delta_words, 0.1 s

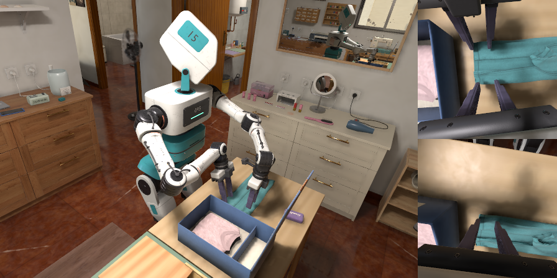R 147 884 976, 24 95 -18, 59 0 81, 41. L 251 858 917, -7 100 5, 52 0 85, 40. Base. Camera 924, 3 50 87, 100 -6 0

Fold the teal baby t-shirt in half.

R down 2 tipaway 0 L left 4 down 11 near 5 cw 2 open 3 B500500500
